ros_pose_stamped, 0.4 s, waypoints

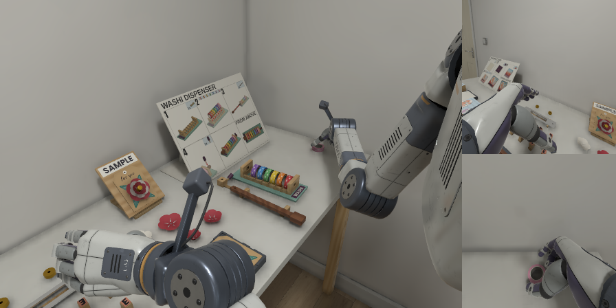R 379 -699 40, 62 -30 -73, -44 -90 0, 41, tips 15 8 124, 15 85 125, 7 43 74, -10 40 66, -22 39 60. L 539 170 254, 61 -50 -61, -77 -57 -30, 96, tips 15 12 123, 21 -106 124, 4 -106 125, -13 -107 122, -28 -104 102. Base. Camera 221 396 597, 39 -78 -50, -90 -43 -3
right_pose: {position: {x: 0.3787, y: -0.6994, z: 0.0396}, orientation: {x: 0.906, y: -0.208, z: 0.359, w: 0.083}}
right_gripper: {position: 0.0408}
right_thumb: {thumb_x: 0.0153, thumb_y: 0.0084, thumb_z: 0.1243}
right_index: {index_x: 0.0152, index_y: 0.0848, index_z: 0.1252}
right_middle: {middle_x: 0.0066, middle_y: 0.0435, middle_z: 0.0740}
right_ring: {ring_x: -0.0099, ring_y: 0.0405, ring_z: 0.0657}
right_little: {little_x: -0.0217, little_y: 0.0394, little_z: 0.0595}
left_pose: {position: {x: 0.5394, y: 0.1704, z: 0.2538}, orientation: {x: 0.770, y: -0.462, z: 0.436, w: 0.064}}
left_gripper: {position: 0.0960}
left_thumb: {thumb_x: 0.0151, thumb_y: 0.0120, thumb_z: 0.1231}
left_index: {index_x: 0.0211, index_y: -0.1056, index_z: 0.1242}
left_middle: {middle_x: 0.0040, middle_y: -0.1062, middle_z: 0.1253}
left_ring: {ring_x: -0.0126, ring_y: -0.1069, ring_z: 0.1215}
left_little: {little_x: -0.0282, little_y: -0.1044, little_z: 0.1022}
base: {forward: 0.0000, left: 0.0000, turn_left: 0.000}

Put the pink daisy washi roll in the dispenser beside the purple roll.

right_pose: {position: {x: 0.3807, y: -0.6983, z: 0.0316}, orientation: {x: 0.907, y: -0.206, z: 0.358, w: 0.082}}
right_gripper: {position: 0.0365}
right_thumb: {thumb_x: 0.0153, thumb_y: 0.0134, thumb_z: 0.1243}
right_index: {index_x: 0.0152, index_y: 0.0788, index_z: 0.1252}
right_middle: {middle_x: 0.0066, middle_y: 0.0435, middle_z: 0.0741}
right_ring: {ring_x: -0.0099, ring_y: 0.0406, ring_z: 0.0652}
right_little: {little_x: -0.0216, little_y: 0.0393, little_z: 0.0593}
left_pose: {position: {x: 0.5395, y: 0.1704, z: 0.2540}, orientation: {x: 0.770, y: -0.462, z: 0.436, w: 0.064}}
